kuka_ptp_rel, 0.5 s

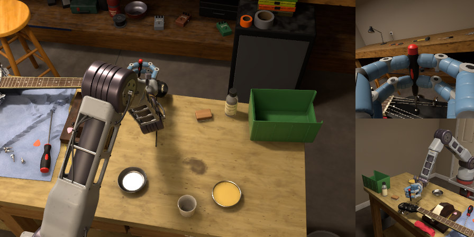R joints 11 47 112 -36 -76 113, 983 7 177, 91 40 5, 41 -89 -19, 9, tips 17 -14 130, 18 12 130, -18 9 131, -18 -10 131. Torso joints 466. Base. Camera 5 -371 1194, 60 15 -79, 21 -98 -2

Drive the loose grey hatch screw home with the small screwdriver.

PTP_REL {A1 -15.68, A2 -4.02, A3 3.22, A4 50.76, A5 8.55, A6 -17.66}
GRIP(0.0)
